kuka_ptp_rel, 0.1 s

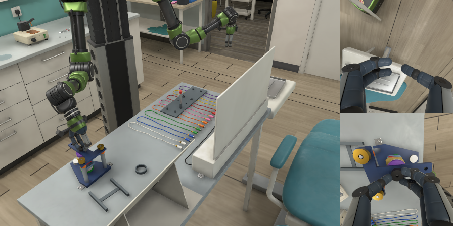R joints 31 14 94 29 -81 134, 542 -440 134, -2 0 -100, -96 -30 1, 15, tips 0 -17 144, 12 18 146, -12 12 145. L joints 74 13 102 -30 -89 -134, 163 709 181, 0 0 -100, -60 80 0, 17, tips 0 18 130, 12 -17 131, -12 -16 130. Torso joints 756. Base. Camera 1532 -634 909, -71 44 -55, 55 84 -3

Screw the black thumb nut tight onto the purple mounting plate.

R: PTP_REL {A1 -1.27, A2 -0.54, A3 0.80, A4 -6.04, A5 1.97, A6 9.37}
R: GRIP(0.4)
R: SET_thumb({thumb_x 0.0, thumb_y -6.4, thumb_z 4.4})
R: SET_index({index_x 0.0, index_y 5.8, index_z 3.4})
R: SET_middle({middle_x 0.0, middle_y 4.6, middle_z 2.3})
L: GRIP(17.1)
